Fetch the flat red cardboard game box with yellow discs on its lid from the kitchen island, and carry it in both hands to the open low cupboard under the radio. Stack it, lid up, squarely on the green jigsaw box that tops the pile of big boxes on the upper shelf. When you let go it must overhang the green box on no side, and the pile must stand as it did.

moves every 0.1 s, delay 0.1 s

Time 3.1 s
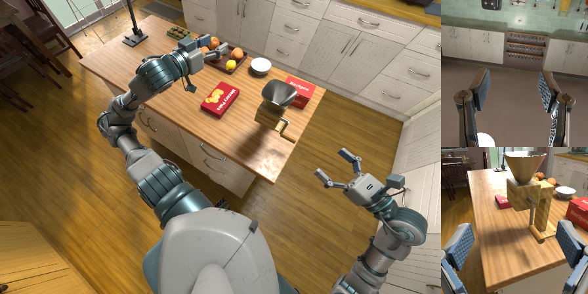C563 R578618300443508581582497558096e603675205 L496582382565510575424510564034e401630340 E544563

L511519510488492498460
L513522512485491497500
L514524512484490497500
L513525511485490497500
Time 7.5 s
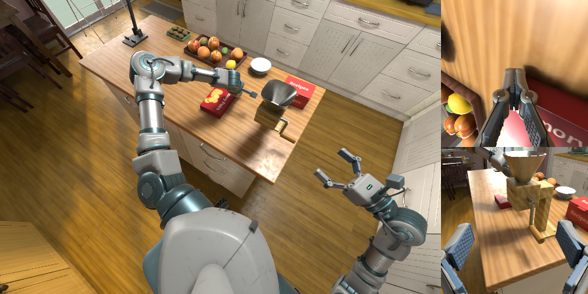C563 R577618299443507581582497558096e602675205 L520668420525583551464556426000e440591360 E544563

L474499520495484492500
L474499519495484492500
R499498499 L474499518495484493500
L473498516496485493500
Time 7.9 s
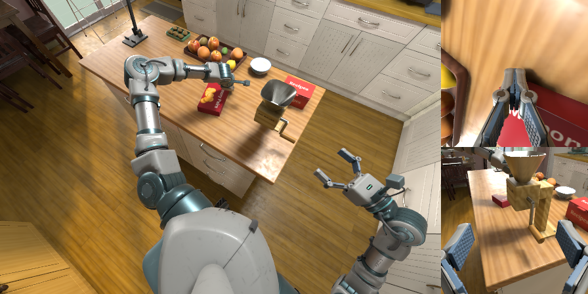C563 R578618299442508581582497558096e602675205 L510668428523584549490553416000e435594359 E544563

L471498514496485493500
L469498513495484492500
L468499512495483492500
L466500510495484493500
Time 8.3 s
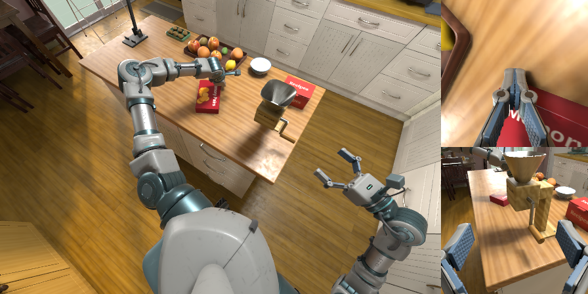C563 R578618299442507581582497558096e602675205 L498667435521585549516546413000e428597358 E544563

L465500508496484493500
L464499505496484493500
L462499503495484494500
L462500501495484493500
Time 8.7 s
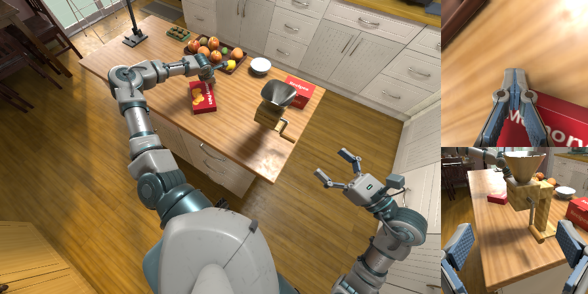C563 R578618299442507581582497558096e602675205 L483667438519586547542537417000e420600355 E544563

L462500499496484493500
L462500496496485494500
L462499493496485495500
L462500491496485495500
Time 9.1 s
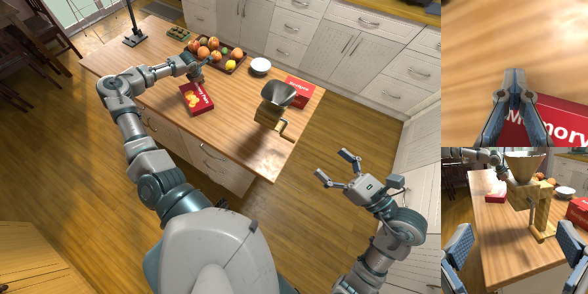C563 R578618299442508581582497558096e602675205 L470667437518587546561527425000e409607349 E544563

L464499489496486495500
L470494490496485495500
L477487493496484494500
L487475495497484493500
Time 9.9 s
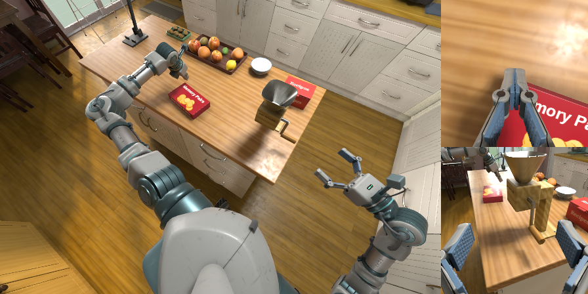C563 R578617299443508581582497558096e603675205 L454652432515588544592505460000e402616342 E544563

L499486498500494497500
L499493498
hold
L501498498500500500500
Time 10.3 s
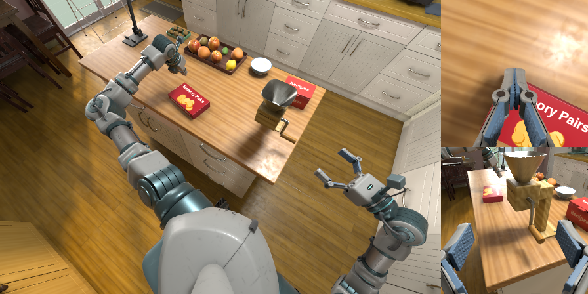C563 R578618299443508581582497558096e603675204 L453649432515588545594502465000e402616342 E544563

hold
hold
B498503500
B495509500
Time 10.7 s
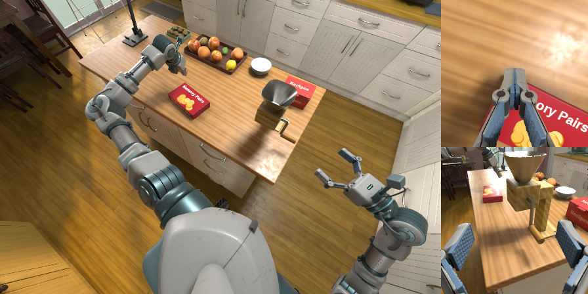C563 R578618299443507581582498558096e602675205 L453649432515588545594502465000e401616343 E544563

L498498499 B491515500
B488521500
B485526500
B482531499
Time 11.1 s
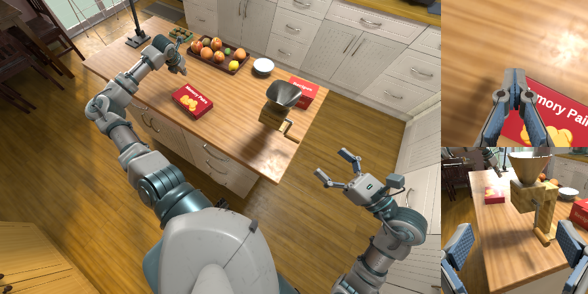C563 R577618300442507581582498558096e599675207 L452648433514588545594502465000e398616344 E544563

B479536499
B476541500
B474545500
B472548499
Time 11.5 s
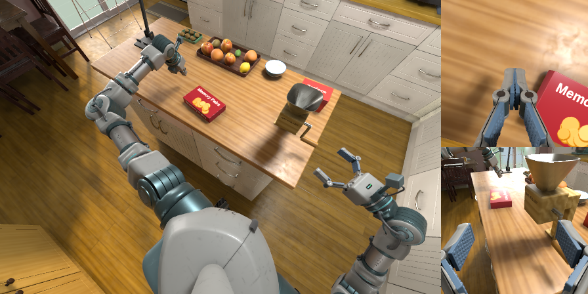C563 R577618300442507581582497558096e602675206 L453649433514588545594502465000e400616344 E544563

B470551499
B468555500
B466558500
B465560499
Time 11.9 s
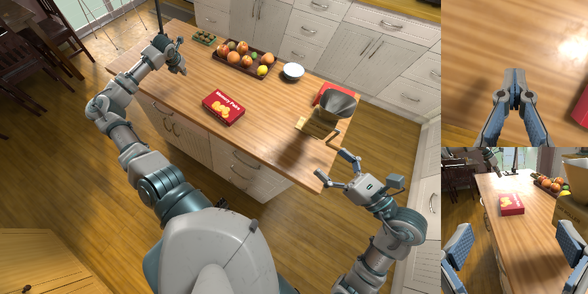C563 R578618300442507581582498558096e598675207 L453649433514588545594502465000e397616344 E544563

B465561499
B464561499
B464562500
B464562500
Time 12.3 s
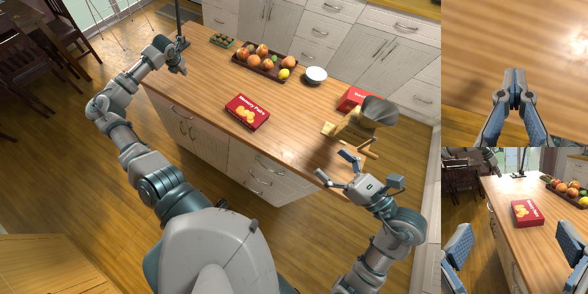C563 R578618300443508581582497558096e603675205 L453649433515588545594502465000e401616343 E544563

B464561499
B465560499
B466559500
B468556500
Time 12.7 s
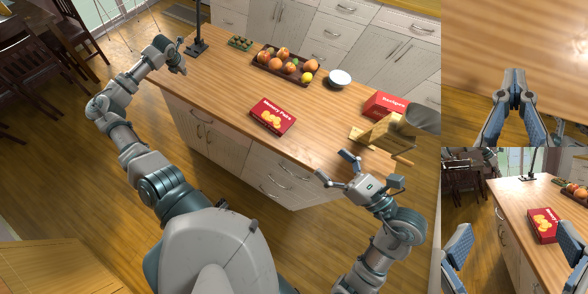C563 R578617299443508581582497558096e603675205 L454649432515588545594502465000e402616343 E544563

B469553499
B471549499
B473546500
B476542500
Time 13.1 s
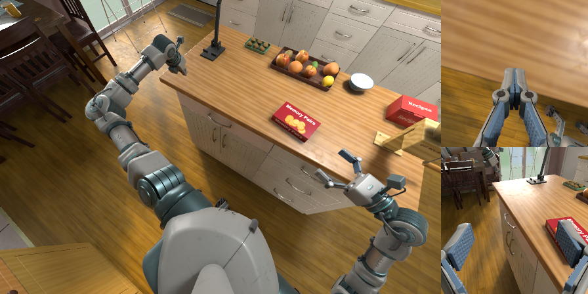C563 R579617299443508581582497558096e601675204 L454649432515588545594502465000e400616343 E544563

B478537499
B481533500
B484528500
B487522500
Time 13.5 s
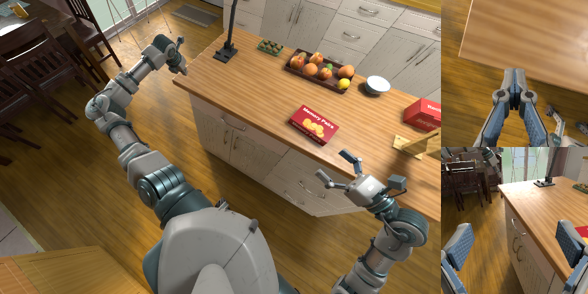C563 R579617299443508582582497558096e603675204 L454649432515588545594502465000e401616342 E544563

B490516500
B494511500
hold
hold
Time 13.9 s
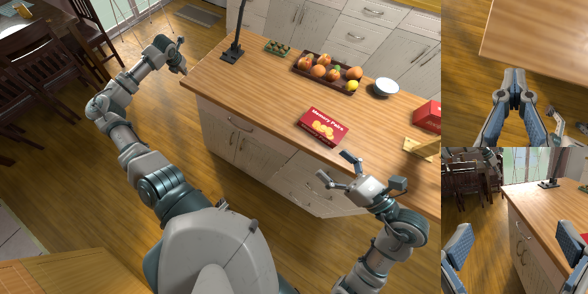C563 R580617298443508582582497558096e605675203 L455649431515588545594502465000e403616341 E544563

hold
hold
hold
hold
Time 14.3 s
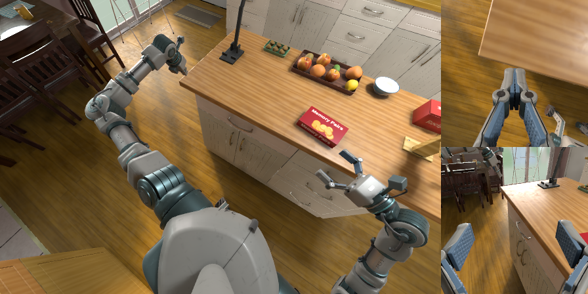C563 R579618299443507581582497558096e603675204 L454649432515588545594502465000e401616343 E544563

hold
hold
hold
hold
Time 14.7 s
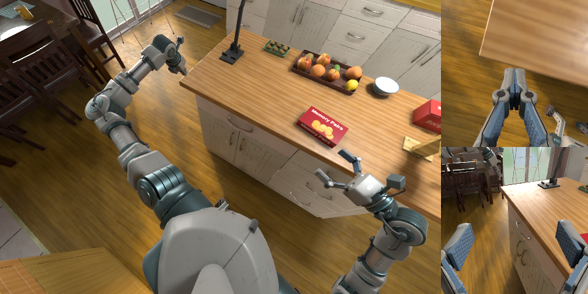C563 R578617299443508581582497558096e603675204 L454649432515588545594502465000e402616342 E544563

hold
E489498
E465494
E433488
E401482
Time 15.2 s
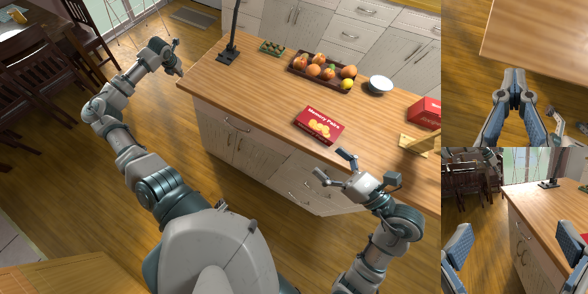C562 R573618305436508577577497564096e605675213 L438649428511588546596502473000e393616334 E540563

E376478
E363476
E363476
E378479
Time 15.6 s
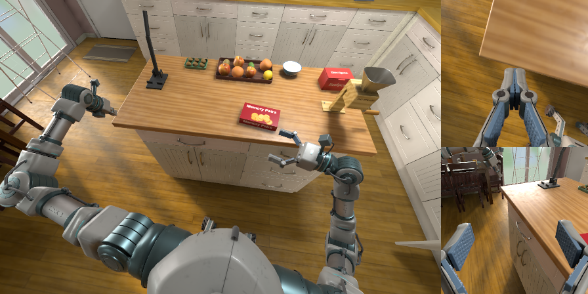C556 R521619334404508527527497596096e600676276 L340651358483588544595502533000e357618255 E505557

E404483
E439489
hold
hold
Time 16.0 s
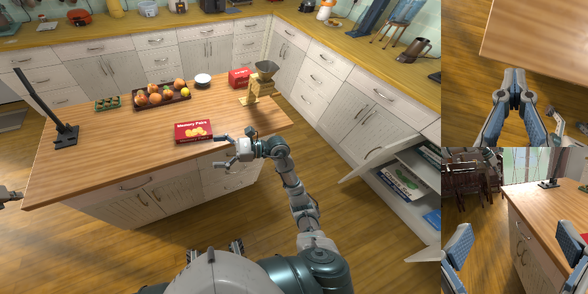C553 R488620335400508495494497600096e581677305 L309652300470588536579502561000e358619208 E486553

hold
hold
hold
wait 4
Re498500501 Le500503502
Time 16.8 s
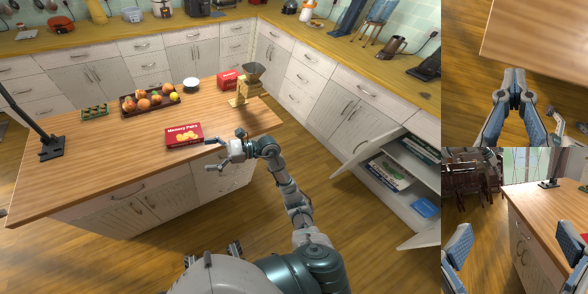C553 R485620334401508492492497600096e580677307 L307652295469588535578502563000e358619205 E485553

L501498498
Re497500501 Le500506503
Le500510504
Le500511505
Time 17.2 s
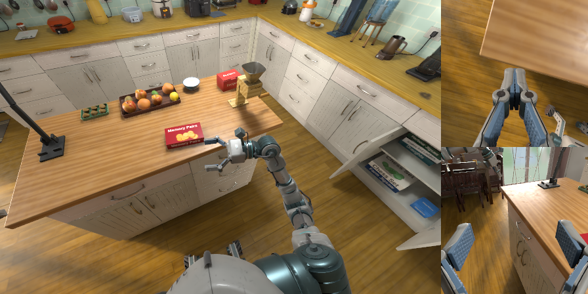C553 R485620334401508492492497600096e579677307 L307652295469588536578502563000e358623206 E485553

Le500514507
Le501519508
Le502524511
L502497499e503526515
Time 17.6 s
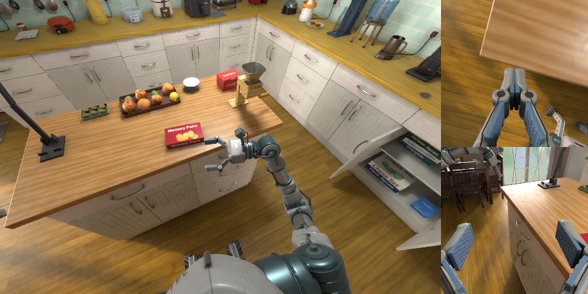C553 R485620334401508492492497600096e579677307 L307652295469588536578502563000e359632209 E485553

Le504527518
Le504523517
hold
L501498499
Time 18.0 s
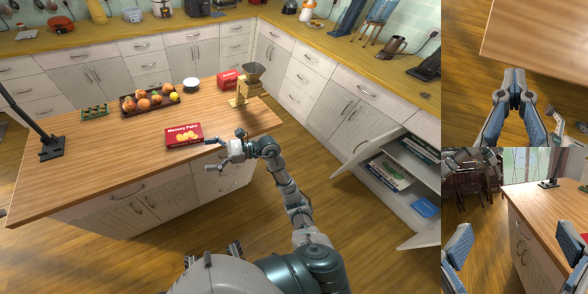C553 R485620334401508492492497600096e579677307 L308652295470588536578502563000e360641215 E485553

hold
hold
hold
R501501503502501499460 L507498503501499499500
R501503507504501498460 L513498509503499497500
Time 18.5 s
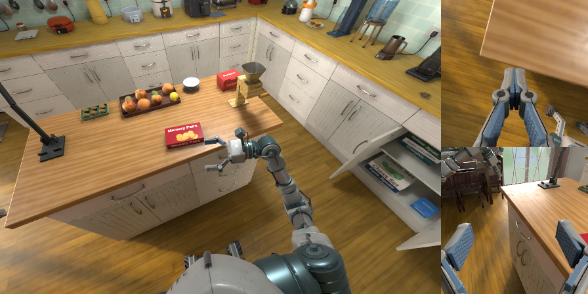C553 R485621335401508493492496600094e579677307 L308652296470588536577501563000e360641215 E485553

R502507513507502497460 L522498517505499494500
R502510519510504496460 L531499524507498491500
R502513523512505495460 L538499530508497489500
R502514525513506494460 L542498534509497488500
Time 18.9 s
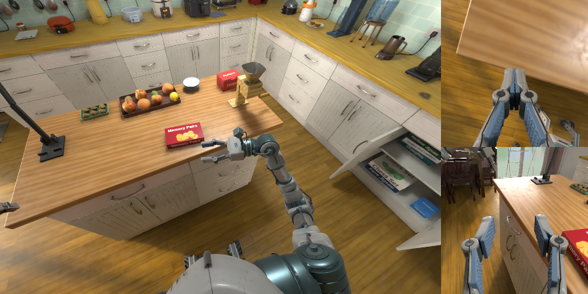C553 R485624341401514498496485599035e581676308 L318652304478588542575488565000e361646221 E485553

R502514527514506494500 L543498535510498487500
R502514527514505494500 L543499534510498487500
R502514526514505494500 L543499534510497487500
R502514526514506494500 L543499534510497487500
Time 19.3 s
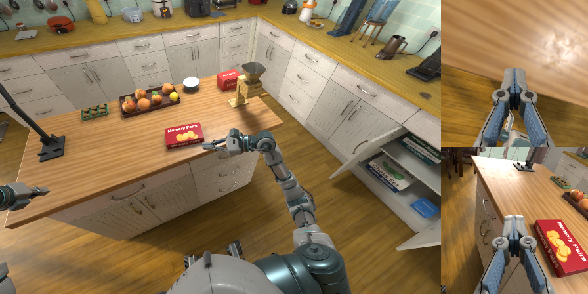C553 R486632355403523511501462593000e582674310 L339652321494583555566462564000e365653231 E485553

R502514526514506494500 L543500535510498487500
R502514526514506494500 L542501535510498487500
R503514527514506494500 L542501534510497487500
R502514527514506494500 L542501534510497487500
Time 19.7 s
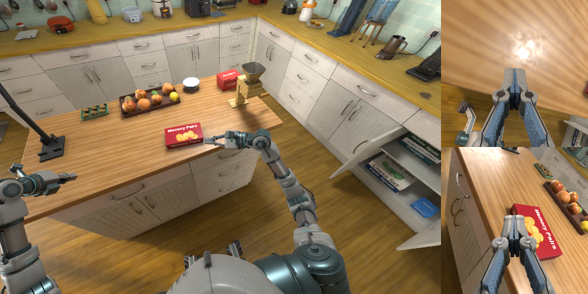C553 R486639367407528524504443582000e582673310 L357653337507574566554441560000e372662241 E485553

R502514526514506494500 L542501534510497488500
R502514526514506494500 L542502534510497488500e527523524
R502513526514506494500 L542503533510498487500
R502514526514505494500 L543503534510498487500
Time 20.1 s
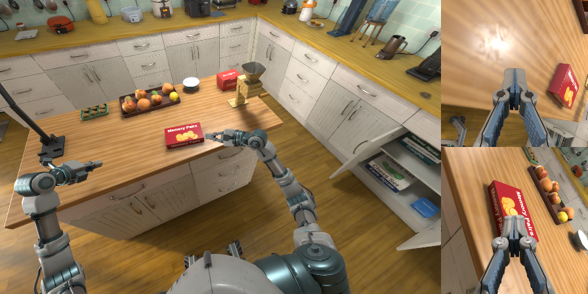C553 R486646379413530538504427568000e581673311 L375655352518562577539424552000e383671251 E485553

R502514526514505494500e492503500 L542504534510497488500
R502513526514506494500 L542504533510497488500
R502514526514506494500 L542505533510497487500
R502513526514506494500 L541505533510497487500
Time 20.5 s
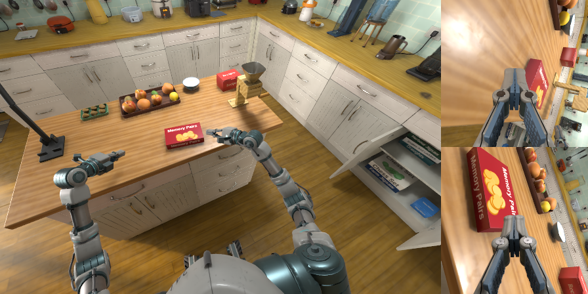C553 R486652389418529549501415553000e578674311 L391657366524548584523413543000e397680259 E485553

R502513526514506494500 L541506533510497488500
R502513525514506495500 L541506533510497488500
R502512523513505495500 L537506530509497489500
R501510520511505495500 L532505526508497490500
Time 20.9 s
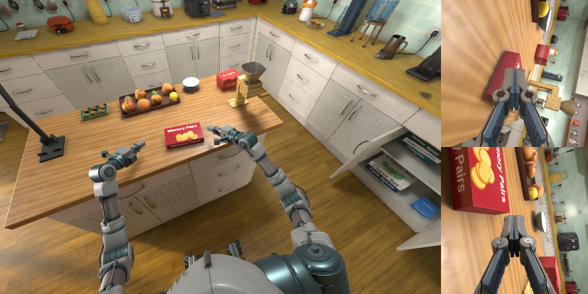C553 R487660402425524562496405532000e575674311 L410660382528529592502404529000e413685265 E485553

R501506514508504497500 L523504518506498493500
R501503508505502498500 L514502510504499496500
L506500504
hold
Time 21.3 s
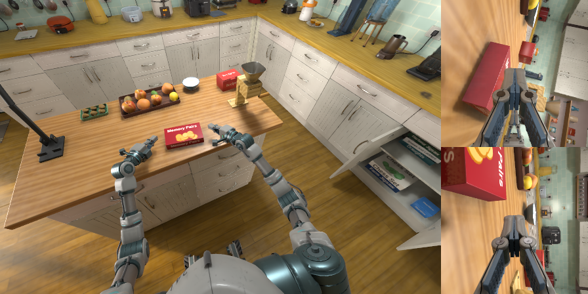C553 R487662407428521567493403524000e573675311 L418662388528521594494403523000e420686267 E485553

R500499499
hold
hold
hold
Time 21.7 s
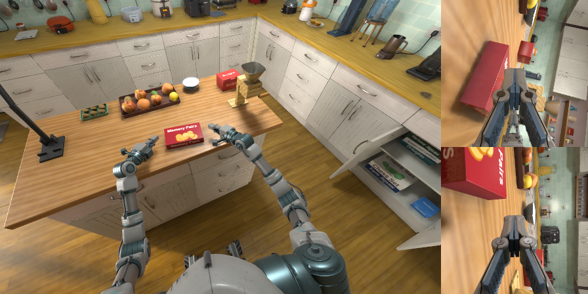C553 R487662407428521567493403524000e573675311 L417662388528521594494403523000e420686267 E485553

R499497498
R499496497 L499499498
hold
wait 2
R498501499 L500501500
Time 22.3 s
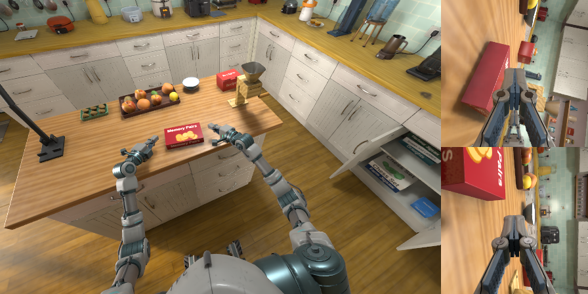C553 R487662407429521567493403524000e573675311 L417662388528521594494403523000e420686267 E485553

R496505500 L501504500
R494510500 L502508502500500499500
R492514501501501500500 L503511504
R491516501 L504512504
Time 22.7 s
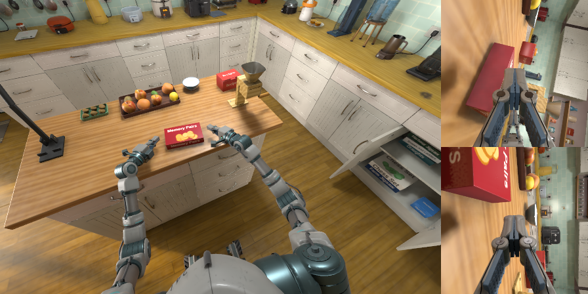C553 R484668408429521567494403523000e571676311 L418667390528521594493403524000e420686267 E485553

R491515501 L504512503
R492512500 L505509503
R492509500 L505507503
R493506500 L505504503
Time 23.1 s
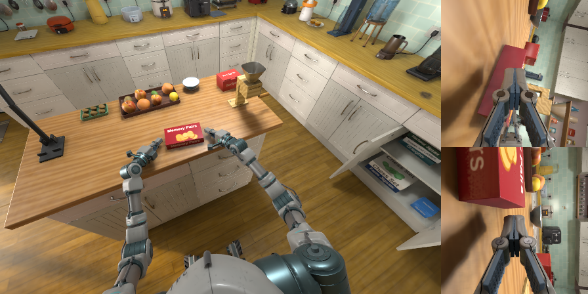C553 R481673408429521567493403523000e568677310 L420671392528521594493403523000e422687267 E485553

R494502499 L505503502
R497500499 L503501501
R499499499
hold
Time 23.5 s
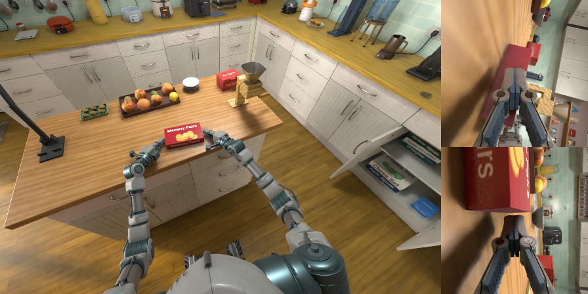C553 R479674409429521567494403523000e566678310 L421672393528521594493403524000e423687267 E485553

hold
R500498498
R497498497 L502497499
R495498495 L505497500
R494498495 L507498501
R494498496 L507499501
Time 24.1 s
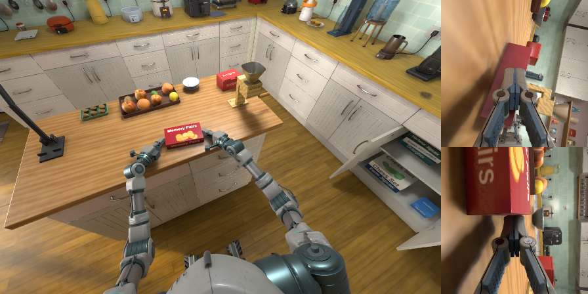C553 R478674408429521568493403523000e565678310 L422672393528521594494403524000e424687267 E485553

R492498496 L509499501
R491498496500499501500 L509499501
L509499501
R491497496 L509498501
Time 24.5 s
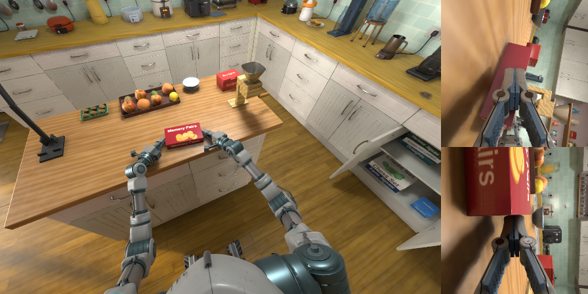C553 R478674408430521568494403523000e564679309 L423672393526521594494403523000e425687267 E485553

R491495496 L510496501
R491491496 L510492501
R490485495 L510486501
R490481493 L510482500
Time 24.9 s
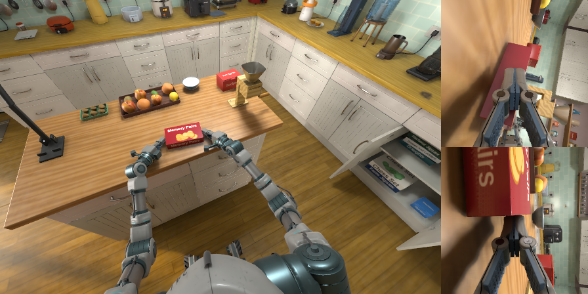C553 R478672408431521569493403523000e564679309 L423670393526522594494403524000e425687268 E485553

R492477489 L511478496
R494476483 L513476490
R496479474500497501500 L516479480
R498484466500496502500 L518484473501502499500
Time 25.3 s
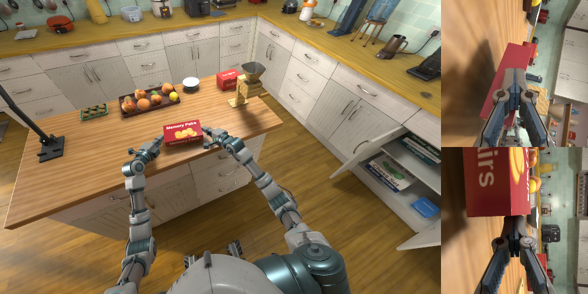C553 R479665404431521569493403524000e566679308 L424663389526522594494403524000e426687266 E485553

R499487466 L518488473
R498490471 L517491477
R495493478 L514494484
R493495485 L512496491
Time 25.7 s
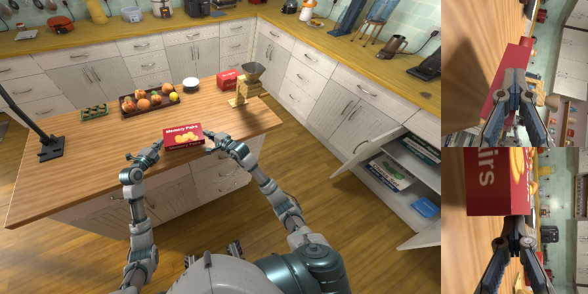C553 R482661393430521568494403524000e570683303 L427659378525521594494403524000e427692261 E485553

R492496491 L511497497
R491497494500497501500
R491497495
hold
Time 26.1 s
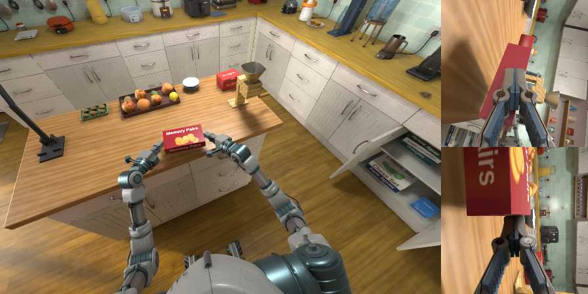C553 R482661391429521567494403524000e571683303 L427659376525521594494403524000e428692260 E485553

L510497500
Re484507496
Re471513490 L509497501
Re465514487
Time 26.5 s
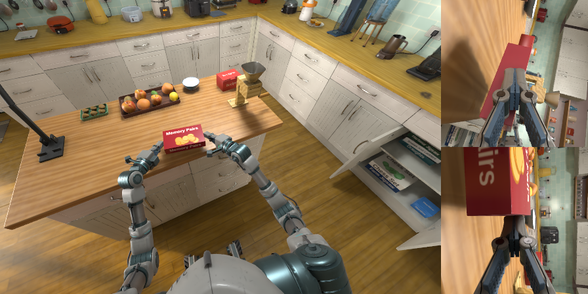C553 R482660391429521567494403524000e566686300 L427659376525521594494403524000e427692260 E485553

Re463513487
R491498495e462511487
Re470506491
hold
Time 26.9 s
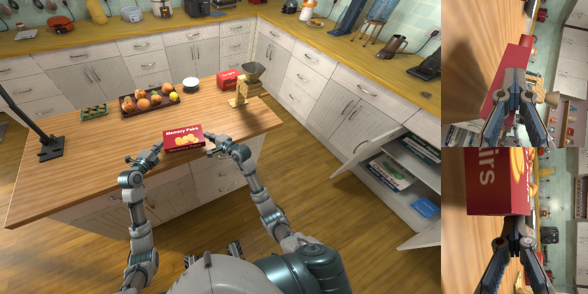C553 R482660391429521567494403524000e553691294 L427658376525521594494403524000e428692260 E485553

hold
L510498500500502500500
hold
R491496495 L509497501501502499500
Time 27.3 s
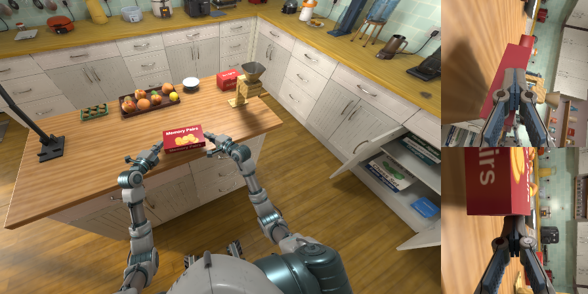C553 R482661391429521568494403524000e552691294 L427659376525522594494403524000e428692260 E485553

Re495502504 Le501502506
Re494504506 Le501504508
Re494505507 L510497501e500505509
Re495505508 Le500505509
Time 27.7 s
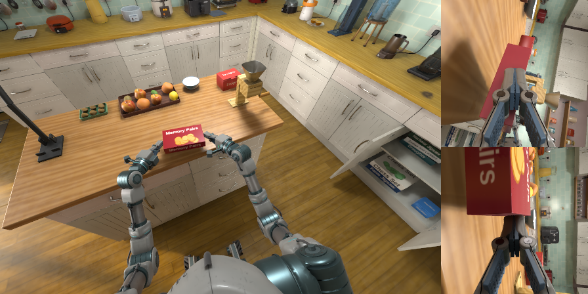C553 R482658389429521568494403524000e552690294 L427656375525521594494403524000e428691260 E485553

R492495495e495507509 Le500507510
Re494508510 Le500508512
R491495496e493509511 L510496501e500509513
Re493510511 L509495501e499509514
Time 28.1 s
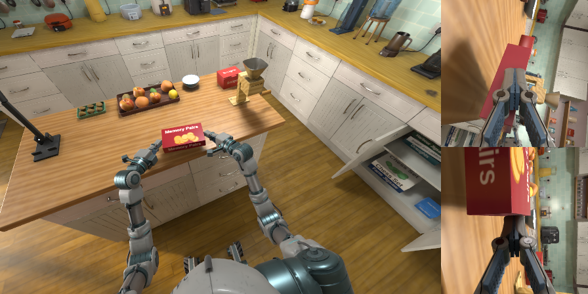C553 R483651386429521568494403524000e552688294 L428650372525522594494403524000e428689260 E485553

Re492510512 Le499510514
Re492511513 Le498511515
Re492512515 Le498512516
Re492513515 Le498512518
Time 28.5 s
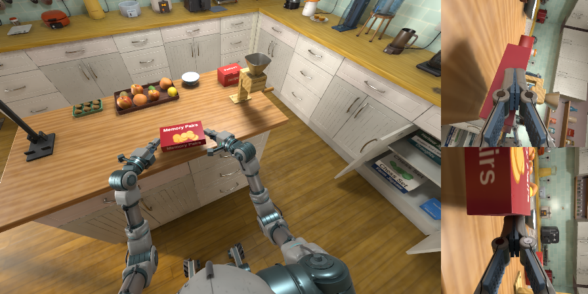C553 R484644382429521568494403524000e551687294 L429642368525521594494403524000e428688261 E485553

Re492512516 L510495501e498512518
Re492512516 Le498511518
R492494495e491511516 Le499511518
Re491511516 Le499510518
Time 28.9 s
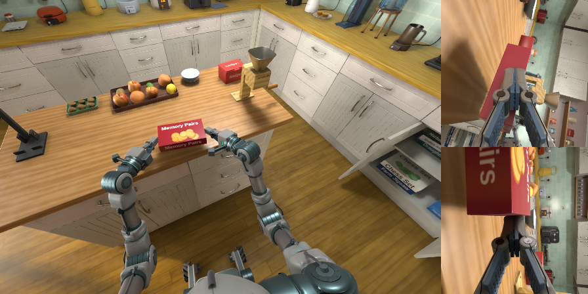C553 R486633374430521568494403524000e551682293 L431632360525522594494403524000e428683260 E485553

Re492510517 Le498510518
Re492510517 Le498510519
Re491510517 Le498510519
Re491510517 Le498509519
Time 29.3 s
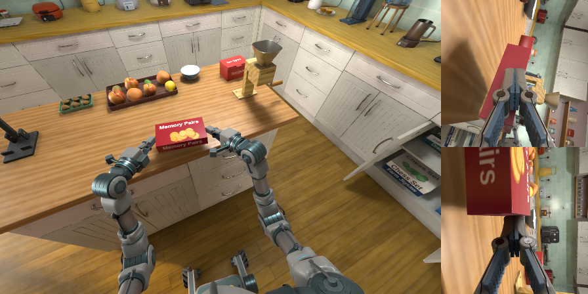C553 R489624366430521568494403524000e551677292 L434622352525521594493403524000e428678259 E485553

Re491509517 Le498509519
Re490509517 Le498508519
Re490509517 Le499508519
R491496495e491508517 Le499508519
